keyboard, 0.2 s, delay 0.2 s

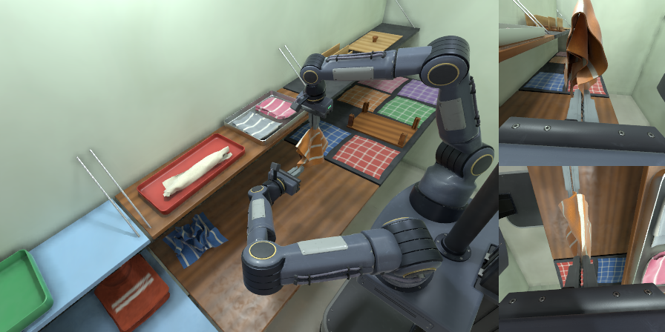R 172 587 808, 9 99 14, -73 -3 68, 3. L 116 735 742, 68 15 72, 73 0 -69, 2. Base. Camera 1013, -7 69 73, 100 10 0

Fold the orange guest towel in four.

R> f5 s1 k1 x3 L> a7 r11 s10 k6 j5 x2
